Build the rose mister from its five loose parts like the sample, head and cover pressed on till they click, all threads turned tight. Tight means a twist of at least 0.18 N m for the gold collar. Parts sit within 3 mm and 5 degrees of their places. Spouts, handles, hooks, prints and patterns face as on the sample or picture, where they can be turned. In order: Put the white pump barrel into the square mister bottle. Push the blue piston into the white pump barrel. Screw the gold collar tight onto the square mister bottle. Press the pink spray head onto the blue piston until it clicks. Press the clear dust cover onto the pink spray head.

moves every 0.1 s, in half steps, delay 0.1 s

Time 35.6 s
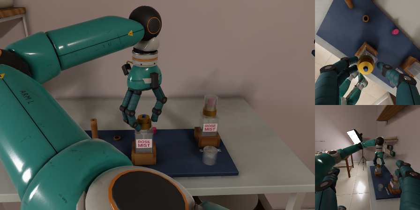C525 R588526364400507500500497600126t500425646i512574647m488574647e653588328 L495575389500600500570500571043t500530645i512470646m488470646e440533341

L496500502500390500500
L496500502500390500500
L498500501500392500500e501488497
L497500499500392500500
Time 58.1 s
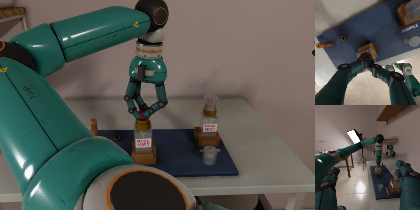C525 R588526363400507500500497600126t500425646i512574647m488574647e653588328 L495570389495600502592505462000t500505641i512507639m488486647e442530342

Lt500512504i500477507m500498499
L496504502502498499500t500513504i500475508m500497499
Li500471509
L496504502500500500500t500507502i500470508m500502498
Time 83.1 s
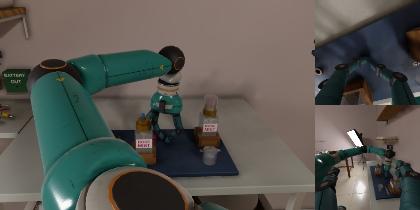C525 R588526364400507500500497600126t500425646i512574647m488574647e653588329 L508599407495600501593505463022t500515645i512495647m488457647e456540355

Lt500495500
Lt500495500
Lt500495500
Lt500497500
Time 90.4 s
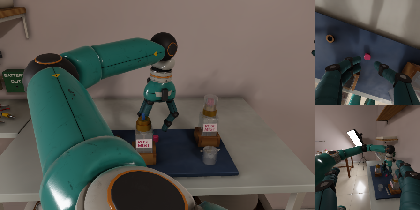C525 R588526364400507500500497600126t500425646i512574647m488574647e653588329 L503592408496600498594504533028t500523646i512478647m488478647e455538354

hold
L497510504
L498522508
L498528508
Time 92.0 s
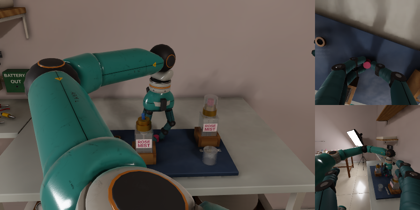C525 R588526364400507500500497600126t500425646i512574647m488574647e653588328 L503599410497600499594504533009t500515646i512488647m488490647e455540354

Lt500488495m500507497
L500498500
L500488500
L500470500i500509496
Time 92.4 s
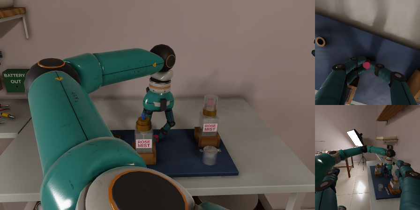C525 R588526364400507500500497600126t500425646i512574647m488574647e653588328 L503599410496600498594504533007t500514646i512489647m488490647e455540354

L500448500
L500432500
L499420489
L495416478500502500500
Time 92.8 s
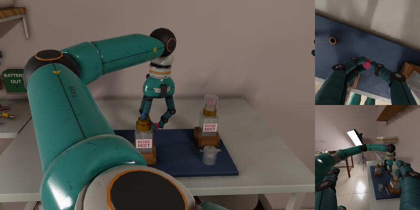C525 R588526364400507500500497600126t500425646i512574647m488574647e653588329 L503587409496600499594504533007t500514646i512489647m488490647e455536354

L491418462
L490424448
L488436436
L486450428498502501500
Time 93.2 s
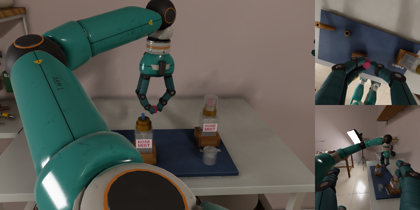C525 R588526364400507500500497600126t500425646i512574647m488574647e653588328 L501569400496600499595504532007t500514646i512489647m488490647e452529350

L484470429
L484488433
L488496449
L494500467
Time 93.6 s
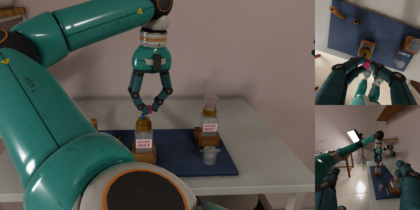C525 R588526364400507500500497600126t500425646i512574647m488574647e653588328 L498564385496600499595504531007t500514646i512489647m488490647e443526342

L499502485
hold
hold
hold
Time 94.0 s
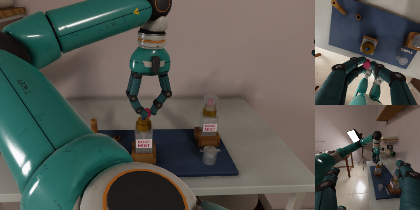C525 R588526364400507500500497600126t500425646i512574647m488574647e653588328 L497564382496600499595504531007t500514646i512489647m488490647e441526340

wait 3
L496502509
L491504521e503496501
L488506527
L488506529
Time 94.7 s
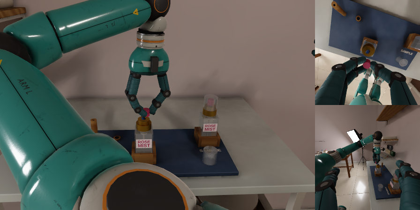C525 R588526364400507500500497600126t500425646i512574647m488574647e653588329 L496564384496600499595505531007t500514646i512489647m488490647e442526340

L492510523
L495512512
L497512504
L498512501
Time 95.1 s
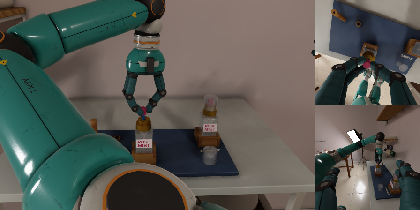C525 R588526364400507500500497600126t500425646i512574647m488574647e653588329 L494566389496600498595505531007t500514646i512489647m488490647e442526341

L500512500
hold
hold
Lt500487495i500511496m500510496
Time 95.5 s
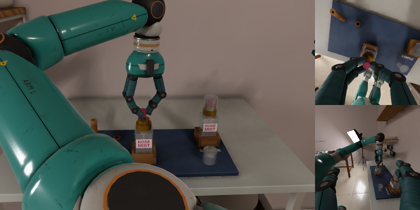C525 R588526363400507500500497600126t500425646i512574647m488574647e653588329 L494567389496600499595504531007t500513645i512489647m488490646e442527341

Lt500478489i500518492m500517492
L500512500t500470483i500524488m500523488
L500518500t500470482i500524487
L500524500t500471483m500523488
L500528500i500525487
L498530501
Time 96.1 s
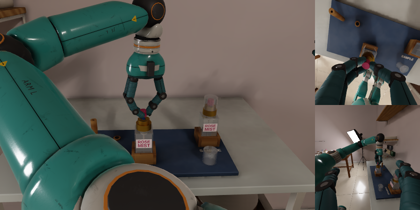C525 R588526363400507500500497600126t500425646i512574647m488574647e653588329 L495569389496600499595504531004t500511644i512489646m488491646e442527341

L498532501
L498526501
hold
hold
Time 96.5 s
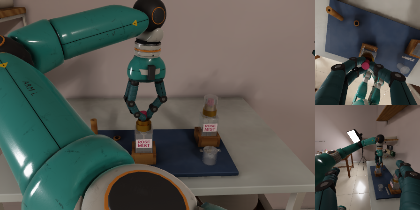C525 R588526363400507500500497600126t500425646i512574647m488574647e653588329 L495570389496600500595504531003t500510644i512488646m488493645e442528341

L496512500
L496502500t500479489i500520492m500515493
L498500501497502499500t500492497i500507498m500505498
L500502500t500501500i500500499m500499500
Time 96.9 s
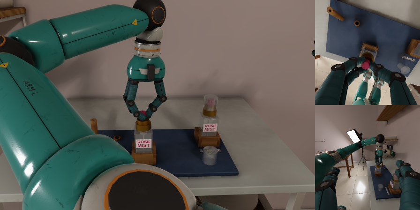C525 R588526364400507500500497600126t500425646i512574647m488574647e653588329 L495570389496600499595504531004t500511644i512487647m488493645e442528341

L500504500500500500500t500502500i500499500m500499500
L498504501500498500500t500503499i500497499m500498499
Lt500502499m500498499
L500500500i500497500m500497500
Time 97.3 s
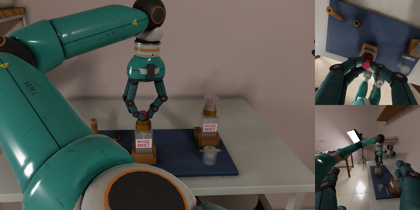C525 R588526364400507500500497600126t500425646i512574647m488574647e653588329 L495570389496600499595504531010t500514644i512485647m488491645e442528341

L500490500t500501500i500498500
L500478500m500498500
L500466496
L500460491m500497500
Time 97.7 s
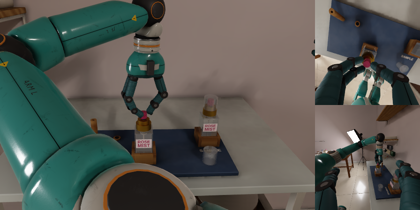C525 R588526364400507500500497600126t500425646i512574647m488574647e653588329 L495567389496600498595504531013t500515644i512483646m488488645e442527341

L500468487t500501501m500496501
L499482485t500502501
Lt500502501m500497501
Lt500502501m500498501
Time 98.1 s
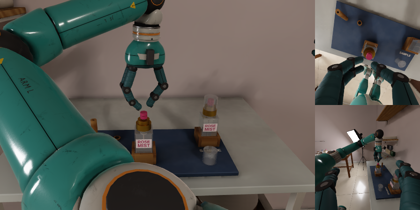C525 R588526364400507500500497600126t500425646i512574647m488574647e653588329 L494561386496600499595504531016t500517644i512483646m488485646e442525340

L500500500
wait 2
L502484499t500509500i500491500m500491500
L506472499503504501500t500515500i500485500m500484500
L527480499510518501500t500514500m500486500
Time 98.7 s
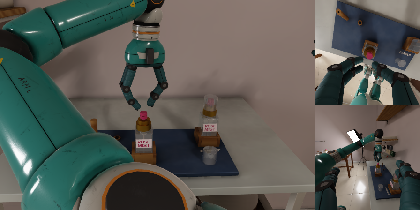C525 R588526364400507500500497600126t500425646i512574647m488574647e653588329 L494560386496600498595504531021t500520645i512481646m488482647e442525340

L549500498520534503500e510490506
L567530498529548503500
L578554496531556499500
L580564497532558496500
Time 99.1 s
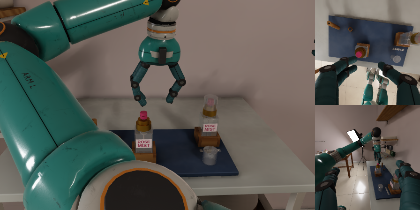C525 R588526364400507500500497600126t500425646i512574647m488574647e653588328 L504560386496599514600503508048t500533645i512468647m488468647e444524342

L579564498532558492500
L579566498532558487500
L576564497530556484500
L570558499527552483500e490530499
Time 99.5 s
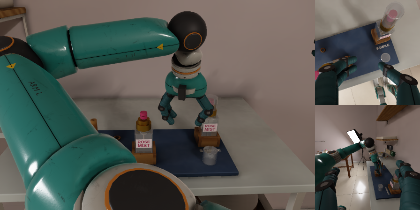C525 R588526364400507500500497600126t500425646i512574647m488574647e653588328 L522574386512592536594502465049t500534645i512468646m488468647e444530344

L562552501523546483500
L546538500515534485500
L530526500510524490500
L513512500
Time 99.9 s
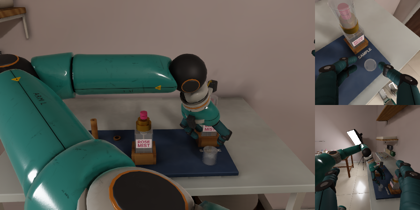C525 R588526364400507500500497600126t500425646i512574647m488574647e653588328 L537585386536583543577500436049t500534645i512468646m488468647e442536344

L503504501501504497500
L498500501499500498500
L498500501
hold
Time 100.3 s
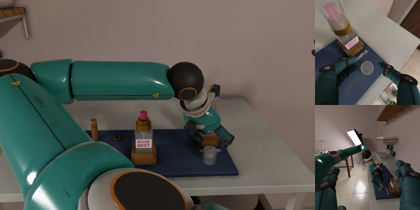C525 R588526364400507500500497600126t500425646i512574647m488574647e653588328 L538586386540581543573500432049t500534645i512468646m488468647e442538344

hold
L498508496
L496518493
L496528493
L496534497
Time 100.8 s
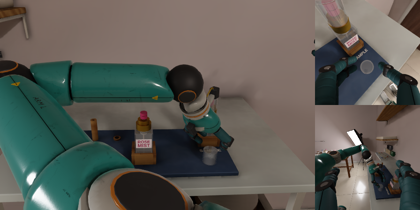C525 R588526364400507500500497600126t500425646i512574647m488574647e653588328 L538588385540581543573500432049t500534645i512468646m488468647e441539344

L499530498
L499524498t500496500i500504500m500504500
L500518500t500495500i500505500m500505500
L500516500t500495500m500505500
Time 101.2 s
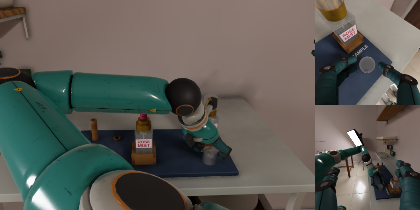C525 R588526364400507500500497600126t500425646i512574647m488574647e653588328 L538594385540581543573500432048t500533645i512468646m488468647e441542344

Lt500495500i500505500m500505500
Lt500495500i500505500m500505500
Lt500495500i500505500m500505500
L500500500t500495500i500505500m500505500
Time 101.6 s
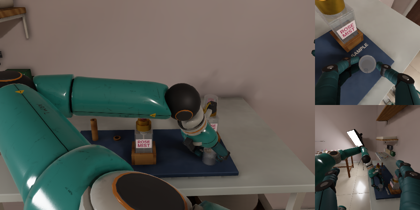C525 R588526364400507500500497600126t500425646i512574647m488574647e653588328 L538596385540581543573500432035t500527645i512474646m488474647e441543344

Lt500499500i500501500m500501500
Lt500495498i500503499m500503499
Lt500491497i500506498m500506498
Lt500488496i500508497m500508497
Li500508498
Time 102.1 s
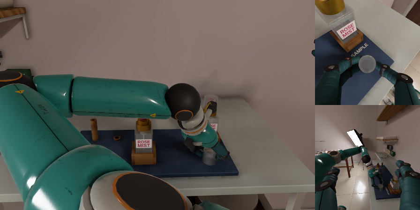C525 R588526364400507500500497600126t500425646i512574647m488574647e653588328 L538596385540581543573500432032t500525645i512476647m488476647e441543344

Li500509498m500508498
L500498500
L500486500
L497472499
